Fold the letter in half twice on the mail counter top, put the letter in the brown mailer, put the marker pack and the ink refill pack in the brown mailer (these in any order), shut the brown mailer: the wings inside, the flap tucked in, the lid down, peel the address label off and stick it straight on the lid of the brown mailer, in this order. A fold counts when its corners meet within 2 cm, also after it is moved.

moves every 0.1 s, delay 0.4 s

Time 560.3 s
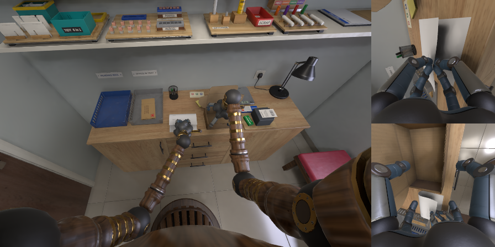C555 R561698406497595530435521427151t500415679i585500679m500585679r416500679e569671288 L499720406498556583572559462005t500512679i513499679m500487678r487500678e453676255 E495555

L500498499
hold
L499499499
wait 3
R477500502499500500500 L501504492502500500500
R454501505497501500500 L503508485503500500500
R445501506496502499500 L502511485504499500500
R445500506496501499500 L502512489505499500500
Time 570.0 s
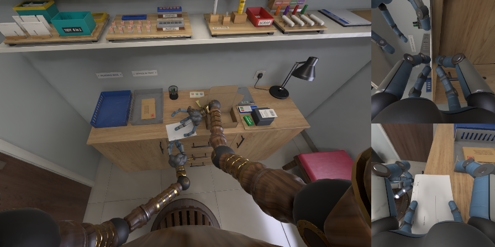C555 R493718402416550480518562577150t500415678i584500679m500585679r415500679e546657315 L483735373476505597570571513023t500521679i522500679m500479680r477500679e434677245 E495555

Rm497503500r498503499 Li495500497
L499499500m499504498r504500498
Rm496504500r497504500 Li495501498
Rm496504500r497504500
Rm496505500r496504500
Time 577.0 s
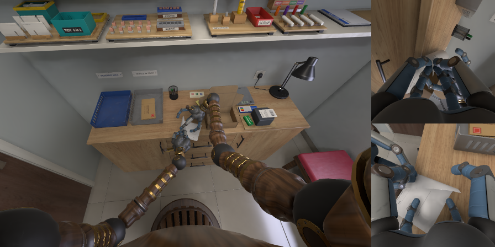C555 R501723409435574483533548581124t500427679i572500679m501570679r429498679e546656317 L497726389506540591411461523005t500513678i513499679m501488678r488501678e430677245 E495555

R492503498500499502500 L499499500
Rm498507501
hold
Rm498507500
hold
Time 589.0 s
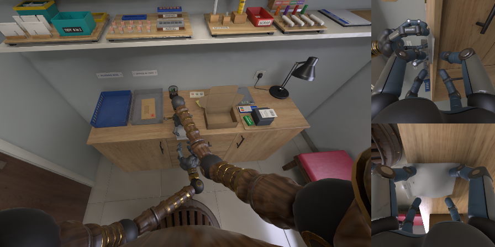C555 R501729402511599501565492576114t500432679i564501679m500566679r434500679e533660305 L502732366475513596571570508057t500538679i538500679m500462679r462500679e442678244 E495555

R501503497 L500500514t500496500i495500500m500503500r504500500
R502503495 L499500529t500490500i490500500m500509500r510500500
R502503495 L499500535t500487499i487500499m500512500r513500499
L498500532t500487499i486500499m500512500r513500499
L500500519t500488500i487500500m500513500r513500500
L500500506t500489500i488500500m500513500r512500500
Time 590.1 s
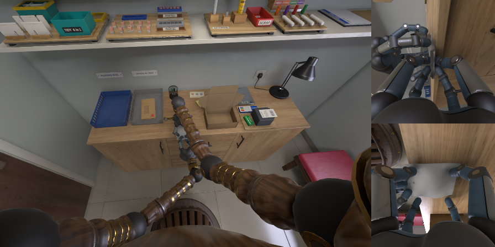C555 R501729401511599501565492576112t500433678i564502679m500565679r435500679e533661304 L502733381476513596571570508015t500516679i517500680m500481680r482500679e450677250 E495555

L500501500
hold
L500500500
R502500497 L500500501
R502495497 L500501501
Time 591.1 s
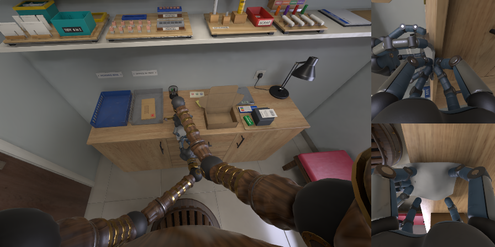C555 R501727401512599501565491576112t500433679i563500679m500564679r435500679e533661303 L502734382476514596571570508009t500514678i513500677m500486677r487500677e451677251 E495555

R546479483513489505500
R551481481514488506500
R550481482514488505500r499500500 L500497499499500500500
R543484484513489504500 L499486497494501499500
R535488487510491503500 L498473495488502499500
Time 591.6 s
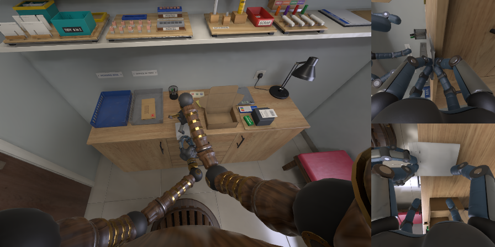C555 R513710397507599514557484581124t500428679i571500679m500571679r429500679e539667294 L502734382476514596571570508009t500514678i513500677m500486677r487500677e451677251 E495555

R531489489509492503500 L498466494486504499500
R534487488510492504500 L497462496484506500500
R540485485512491505500 L495457499483508500500e480500492
R543484484513489505500 L493454503484511501500e483499497
R544484484513489505500 L490454508487514502500e487499498
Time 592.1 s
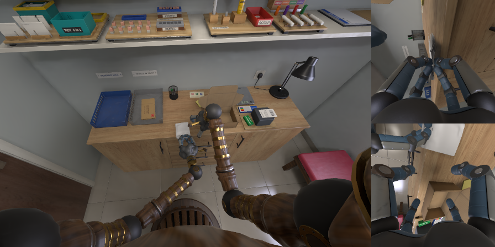C555 R535702390494593537542469586124t500428679i572500679m500572679r428500679e555676271 L501726381478526594571570498009t500514678i513500677m500486677r487501677e445677248 E495555

R544484485513489505500 L485456513489516502500e493500500
R544485485513489505500 L484457515490517502500
R543485485513490505500 L484457516490517503500
R529489490509494503500 L485459514490519503500
L487462512490522503500
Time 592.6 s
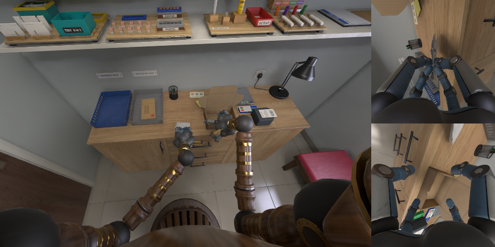C555 R557693383477581554529453584124t500428679i572500679m500572679r428500679e565677252 L498704383496552586566566464009t500514678i513500677m500486677r487501677e435677243 E495555

R500500499 L490470509492525504500
R498500499500500500500 L494479505493528505500
L496484502494530505500
L498485501494530505500
L499489501496521504500
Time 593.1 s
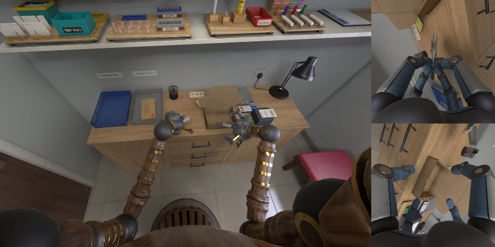C555 R571688379466571562522442578124t500428679i572500679m500572679r428500679e568677242 L491684390519566573546560434008t500514678i513500677m500486677r487501677e441677250 E495555

L499495500498509502500
hold
hold
hold
hold
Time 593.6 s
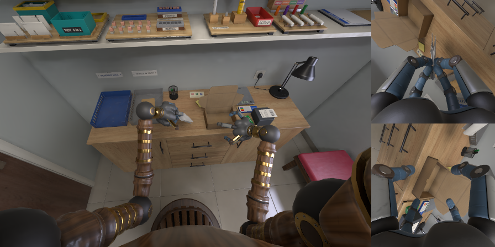C555 R571688378466571562522442578124t500428679i572500679m500572679r428500679e568677241 L491675391544575549501554416008t500514678i513500677m500486677r487500677e454674265 E495555

hold
hold
L499500499
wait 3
R499499499 B500498500
B501491500
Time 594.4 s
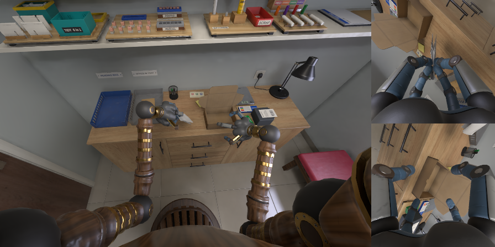C555 R571688378466571562522442578124t500428679i572500679m500572679r428500679e568677242 L491675391544575548501554416008t500514678i513500677m500486677r487500677e455674267 E495555

B503481500
L502500499 B505471500
B506463499
B507456499
B508450499
B509446500
B509443500
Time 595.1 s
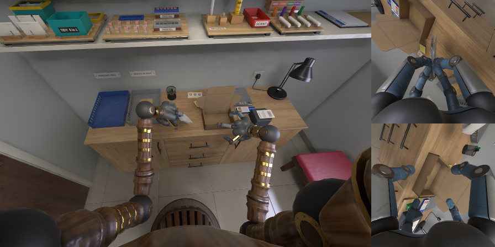C555 R572687378466571562521442578124t500428679i572500679m500572679r428500679e570677242 L491675391545575549501554416008t500514678i513500677m500486677r487500677e457674267 E495555

B510440500
B510439499
B510439499
B509441499
B509444499
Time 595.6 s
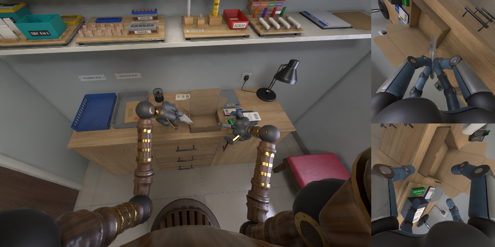C555 R571688378466571562522442578124t500428679i572500679m500572679r428500679e568677242 L491675391544575548501554416008t500514678i513500677m500486677r487500677e455674266 E495555

B508449499
B507455500
B506462500
B505469500
B504477500
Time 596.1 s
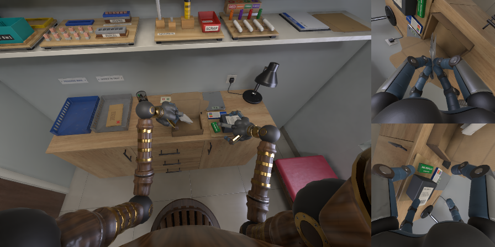C555 R571688378466571562522442578124t500428679i572500679m500572679r428500679e567677241 L490675391544576548501554416008t500514678i513500677m500486677r487500677e454674266 E495555

B503486500
hold
hold
hold
hold
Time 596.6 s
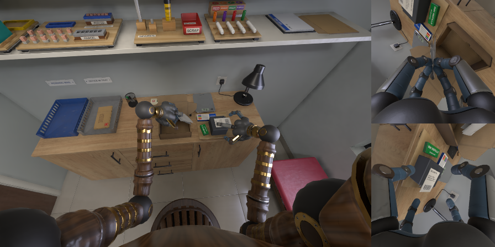C555 R570688378465571562522442578124t500428679i572500679m500572679r428500679e567677241 L490675390544576548501554416008t500514678i513500677m500486677r487500677e453674266 E495555

hold
hold
hold
hold
hold
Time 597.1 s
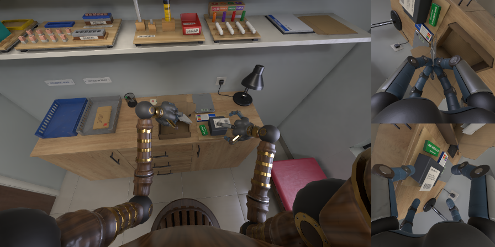C555 R571688378466571562521442578124t500428679i572500679m500572679r428500679e569677242 L491675391544575548501554416008t500514678i513500677m500486677r487500677e455674266 E495555

Rt500496500i497500500m500503500r503500500
Ri499500501r501500501
Rt500496500m500503500
Rt500496500i497500500m500503500r502500500
Rt500496500m500503500r503500500
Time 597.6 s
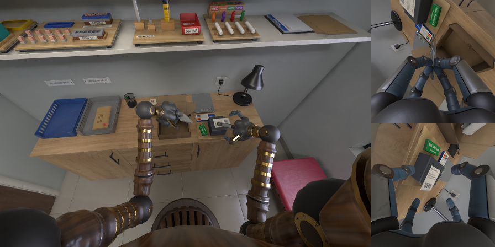C555 R571688378466571562522442578124t500428679i572500679m500572679r428500679e568677242 L491675391544576548501554416008t500514678i513500677m500486677r487500677e454674266 E495555

Rm500503500r503500500
Rt500497500i497500500m500503500r502500500
Ri497500500m500503500r502500500
Ri497500500m500503500r502500500
Rt500499500i497500500m500503500r502500500
Rt500499500i497500500m500503500r502500500
Ri497500500m500503500r502500500
Rt500499500i497500499m500503499 L499501501500502500500
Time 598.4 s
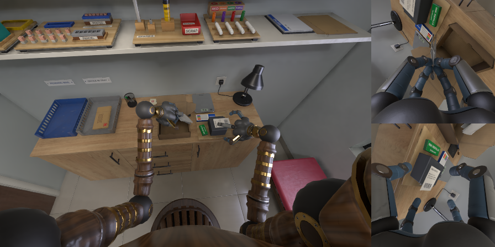C555 R571688378466571562522442578140t500419679i566500679m500579679r433500679e568677242 L491675391544575548501554416008t500514678i513500677m500486677r487500677e455674266 E495555

Ri497500499m500503499r502500500 L495508510500512501500
Ri497500500m500502500 L491516520499522502500
Ri497500499r502500500 L490521522499524503500
Ri497500499 L491525519499522503500
Ri497500499r502500500 L492530512499518504500
Ri497500499 L490533506500513505500
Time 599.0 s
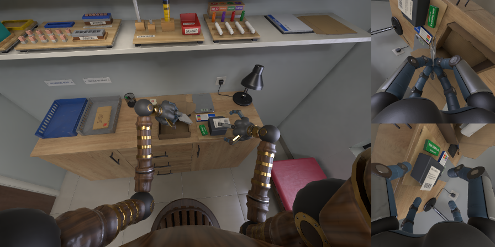C555 R571688378466571562522442578146t500418679i561500678m500584678r435500680e568677242 L489678394549576543490553416008t500514678i513500677m500486677r487500677e456673270 E495555

Ri497500499r502500500 L486532501500507506500
Ri497500499 L482528499499503506500
Ri497500499r502500500 L478524498499501506500
Ri497500499 L477522497500499507500
Ri497500499r502500500 L482522497500499511500
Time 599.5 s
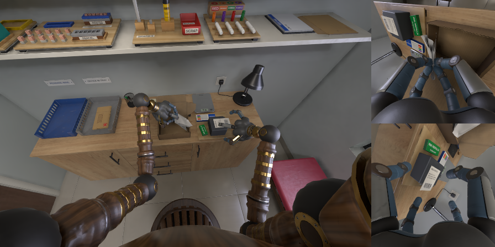C555 R571688378466571562522442578147t500418679i557500677m500585679r437500680e568677241 L486693401555580523459550424008t500514678i513500677m500486677r487500677e459668285 E495555

Ri497500499 L488523498499500516500
Ri497500499r502500500 L494525498498500520500
Ri497500499 L500525499498499523500
Ri497500499r502500500 L503525499498499523500
Ri497500499 L504523500499500521500e514496503
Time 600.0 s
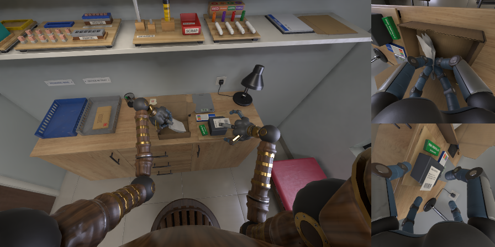C555 R571688378466571562522442578147t500418679i553500676m500585679r440500680e568677241 L474709400542589521450542424008t500514678i513500677m500486677r487500677e456668284 E495555

Ri497500499r502500500 L502515499499500514500
Ri497500499 L501506499500500506500
Ri497500499r502500500 L500502499500500502500
Ri497500499
Ri497500499r502500500
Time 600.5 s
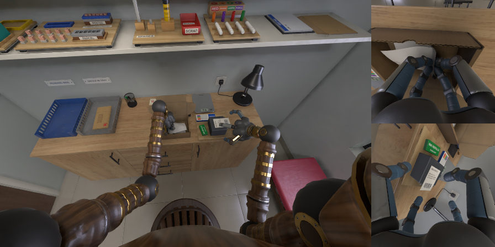C555 R571688378466571562522442578147t500418679i548500674m500585679r442500680e568677241 L473723400505598517438517423008t500514678i513499677m500486677r487501677e460668285 E495555

Ri497500499
Ri497500499r502500500
Ri497500499
Ri497500499r502500500
Ri497500499
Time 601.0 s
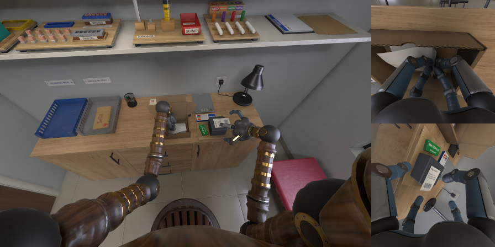C555 R571688378466571562522442578147t500418679i544500673m500585679r444500680e568677241 L473724400502598517438515423008t500514678i513499677m500486677r487501677e461667285 E495555

Ri497500499r502500500
Ri497500499 L500498499
Ri497500499r502500500
Ri497500499 L499499499
Ri497500499r502500500
Rt500492501i485500492r513500499 Lt500501500i500501500m500499500r499499500
Ri485500492 Lt500512502i512501502m500488502r488499502
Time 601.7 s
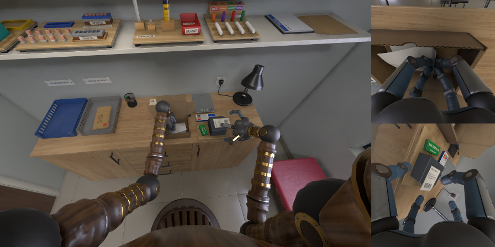C555 R571688378466571562522442578147t500418679i539500671m500585679r447500680e568677241 L473724400502598517438515423008t500514678i513499677m500486677r487501677e461667285 E495555

Rt500492501i485500492r513500499 Lt500524502i525501502m500476502r476499502
Rt500492501i486500491r513500498 Lt500524501i527500501m500474502r474500501
Rt500492500i487500490r513500497 Lt500516499
Rt500491500i487500490r513500497 Lt500507499m500491500r490500500
Rt500491499i488500489r513500496
Rt500491499i489500488r513500496
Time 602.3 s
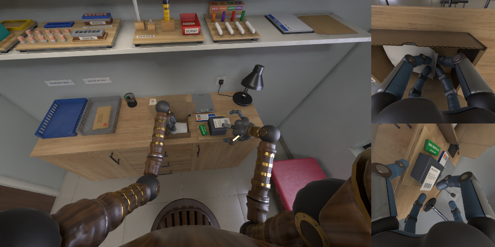C555 R571688378466571562522442578155t500410680i522500663m500585679r460500679e568677241 L473724400502598517438515423030t500526679i523500679m500476678r477500679e461667285 E495555

Rt500492499i490500488r513500495
Rt500495499i491500490r513500495
Ri491500492r512500494
Ri492500493r512500494
R498500503500495497500i492500493r512500494
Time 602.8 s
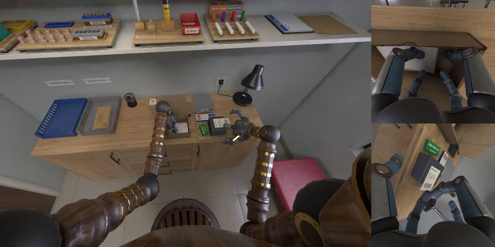C555 R571688378466571562522442578170t500396679i503500647m500585679r480500674e568677241 L473724400502598517438515423064t500542678i542500679m500458679r458500679e461667285 E495555

R495501511499486491500i492500492r511500494
R493502519498478486500i493500492r511500493
R493503523498475483500i493500491r511500492
R491503523498473482500i493500491
R491502522498473482500i493500491
